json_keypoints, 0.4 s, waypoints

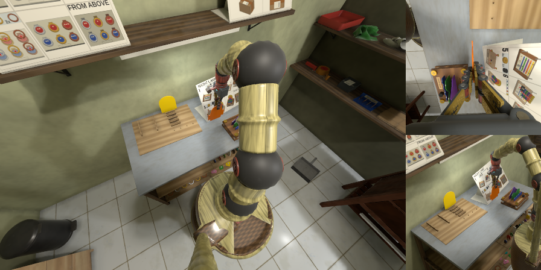R 554 -247 203, 1 1 -100, 100 -2 1, 2. Base. Camera 38 155 873, 46 -26 -85, -49 -87 0
{"arm": {"points": [552.3, -248.1, 322.6, 542.7, -246.8, 202.5, 564.3, -247.2, 202.7]}, "base": [0.0, 0.0, 0.000]}

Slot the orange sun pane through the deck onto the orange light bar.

{"arm": {"points": [493.8, -367.6, 329.0, 484.2, -367.7, 209.0, 504.2, -367.7, 209.1]}}
